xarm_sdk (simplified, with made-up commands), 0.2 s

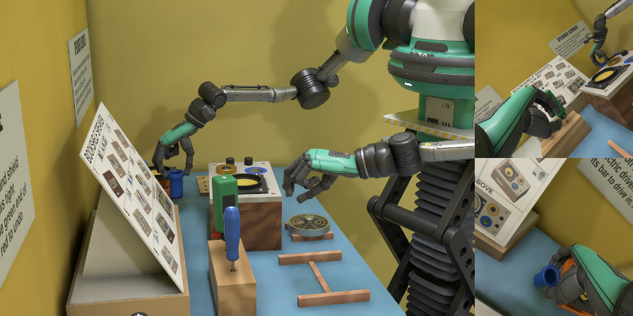R 498 -440 118, 0 0 -100, 92 -40 0, 41, tips 15 18 124, 24 73 126, 6 74 125, -10 41 57, -22 41 52. L 451 16 190, 41 -42 -81, -56 58 -59, 10, tips 15 -34 125, 24 -60 126, 6 -59 126, -10 -40 66, -22 -39 60. Base. Camera 1107 858 593, -50 -81 -30, -85 53 -2
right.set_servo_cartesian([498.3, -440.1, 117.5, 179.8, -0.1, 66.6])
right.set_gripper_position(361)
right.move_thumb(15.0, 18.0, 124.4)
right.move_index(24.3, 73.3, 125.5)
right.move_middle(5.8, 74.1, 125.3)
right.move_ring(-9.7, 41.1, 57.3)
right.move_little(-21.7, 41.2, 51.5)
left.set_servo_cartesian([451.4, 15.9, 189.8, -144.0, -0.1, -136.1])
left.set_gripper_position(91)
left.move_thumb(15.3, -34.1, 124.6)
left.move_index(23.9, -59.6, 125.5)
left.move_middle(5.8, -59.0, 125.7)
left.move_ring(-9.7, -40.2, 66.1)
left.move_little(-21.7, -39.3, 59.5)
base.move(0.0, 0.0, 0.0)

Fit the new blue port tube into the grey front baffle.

right.set_servo_cartesian([489.8, -432.1, 162.7, 179.9, -0.1, 68.6])
right.set_gripper_position(231)
right.move_thumb(16.0, 31.5, 122.2)
right.move_index(23.0, 65.7, 124.1)
right.move_middle(5.8, 67.6, 123.9)
right.move_ring(-9.8, 41.3, 57.3)
right.move_little(-21.4, 41.3, 51.4)
left.set_servo_cartesian([451.1, 15.9, 190.2, -144.0, -0.1, -136.1])
left.set_gripper_position(93)
left.move_thumb(15.0, -33.9, 125.1)
left.move_index(24.0, -59.7, 125.6)
left.move_middle(5.8, -59.2, 125.8)
left.move_ring(-9.8, -40.3, 66.4)
left.move_little(-21.5, -39.3, 59.6)
base.move(0.1, 0.0, 0.0)
